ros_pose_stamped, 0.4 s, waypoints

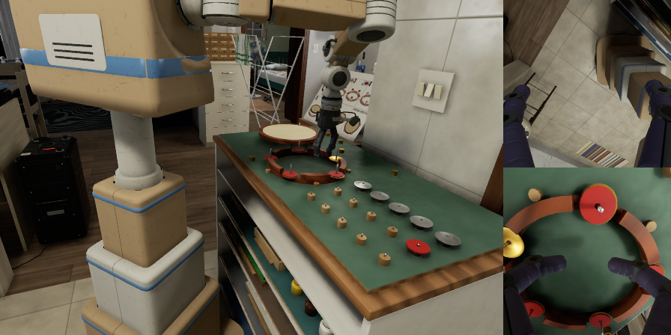R 355 -421 955, 1 0 -100, -98 17 -1, 42, tips 0 -29 130, 0 29 131. L 293 340 1244, 0 0 -100, 0 -100 0, 126, tips 0 75 146, 0 -74 147. Base. Camera -533 -633 1290, 81 43 -40, 47 -88 3
right_pose: {position: {x: 0.3547, y: -0.4214, z: 0.9549}, orientation: {x: -0.642, y: 0.766, z: 0.000, w: 0.004}}
right_gripper: {position: 0.0419}
right_thumb: {thumb_x: 0.0000, thumb_y: -0.0293, thumb_z: 0.1302}
right_index: {index_x: 0.0000, index_y: 0.0291, index_z: 0.1309}
left_pose: {position: {x: 0.2929, y: 0.3402, z: 1.2437}, orientation: {x: 1.000, y: 0.001, z: -0.001, w: 0.001}}
left_gripper: {position: 0.1261}
left_thumb: {thumb_x: 0.0000, thumb_y: 0.0745, thumb_z: 0.1460}
left_index: {index_x: 0.0000, index_y: -0.0741, index_z: 0.1466}
base: {forward: 0.0000, left: 0.0000, turn_left: 0.000}

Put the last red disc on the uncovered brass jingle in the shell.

right_pose: {position: {x: 0.2512, y: -0.5236, z: 0.9527}, orientation: {x: -0.622, y: 0.783, z: 0.002, w: 0.002}}
right_thumb: {thumb_x: 0.0000, thumb_y: -0.0289, thumb_z: 0.1303}
right_index: {index_x: 0.0000, index_y: 0.0288, index_z: 0.1308}
left_pose: {position: {x: 0.2926, y: 0.3395, z: 1.2441}, orientation: {x: 1.000, y: 0.000, z: -0.001, w: 0.000}}
